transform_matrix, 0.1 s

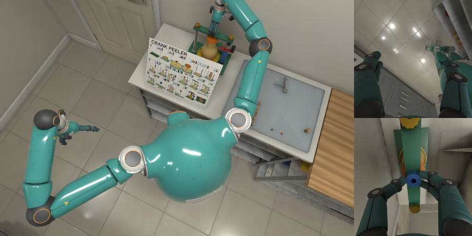R 560 -378 261, -1 0 -100, -70 71 1, 23, tips 0 -21 145, 12 19 146, -12 20 146. L 232 430 277, 0 0 -100, 0 -100 0, 126, tips 0 75 145, 12 -74 147, -12 -74 147. Base. Camera -98 92 1131, 28 -11 -95, -35 -94 0
right matrix: -0.715 -0.699 -0.006 0.560 -0.699 0.715 0.004 -0.378 0.001 0.007 -1.000 0.261; gripper: 0.023; thumb: 0.000 -0.021 0.145; index: 0.012 0.019 0.146; middle: -0.012 0.020 0.146
left matrix: 1.000 0.000 -0.002 0.232 0.000 -1.000 0.000 0.430 -0.002 0.000 -1.000 0.277; gripper: 0.126; thumb: 0.000 0.075 0.145; index: 0.012 -0.074 0.147; middle: -0.012 -0.074 0.147
base: 0.000 0.000 0.000

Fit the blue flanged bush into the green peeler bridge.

right matrix: -0.715 -0.699 -0.006 0.560 -0.699 0.715 0.005 -0.379 0.001 0.008 -1.000 0.257; gripper: 0.008; thumb: 0.000 -0.011 0.141; index: 0.012 0.011 0.144; middle: -0.012 0.012 0.143
left matrix: 1.000 0.000 -0.002 0.232 0.000 -1.000 -0.001 0.430 -0.002 0.001 -1.000 0.277
